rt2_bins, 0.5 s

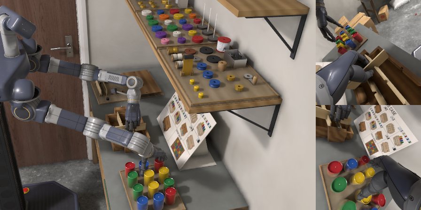R 568 -444 948, 0 0 -100, 74 68 0, 96, tips 15 -12 123, 21 106 124, 4 106 125, -13 107 122, -28 104 102. L 532 -117 899, -6 6 -100, 19 98 4, 0, tips 19 -42 123, 21 -57 123, 4 -53 121, -10 -40 66, -22 -39 60. Base. Camera 268 -1533 2026, 23 80 -56, 97 -24 5

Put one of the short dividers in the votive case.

0 128 129 128 128 128 128 0 128 128 128 128 128 128 128 128 128 128 128 128 128 128 128 128 128 113 125 128 127 255 128 130 129 128 128 128 128 128 129 128 128 127 128 128 128 128 128 128
